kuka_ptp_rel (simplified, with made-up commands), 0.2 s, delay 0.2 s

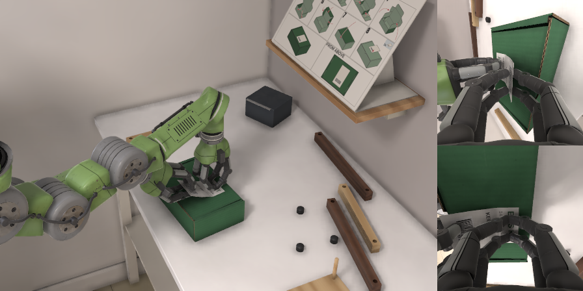R joints -18 53 29 14 41 -119 58, 666 -10 87, 0 0 -100, 100 0 0, 0, tips 18 -6 143, 18 3 143, -18 4 143, -18 -5 143. L joints -34 -10 43 89 2 -93 57, 584 -9 107, 77 0 -64, -64 0 -77, 2, tips 19 9 146, 18 -9 146, -18 -9 146, -18 9 146. Torso joints 688. Base. Camera 25 -1073 1125, 43 68 -59, 85 -53 0

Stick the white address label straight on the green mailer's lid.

R: PTP_REL {A1 -0.01, A2 -0.23, A3 0.32, A4 0.02, A5 0.07, A6 -0.13, A7 0.09}
R: SET_index({index_x 0.0, index_y -1.7, index_z -0.1})
R: SET_ring({ring_x 0.0, ring_y 0.9, ring_z -0.5})
L: PTP_REL {A1 -0.05, A2 -0.07, A3 0.03, A4 0.09, A5 -0.02, A6 -0.05, A7 0.03}
L: GRIP(30.2)
L: SET_thumb({thumb_x 0.0, thumb_y 2.8, thumb_z 0.2})
L: SET_index({index_x 0.0, index_y -0.3, index_z 0.9})
L: SET_ring({ring_x 0.0, ring_y 3.7, ring_z 0.3})
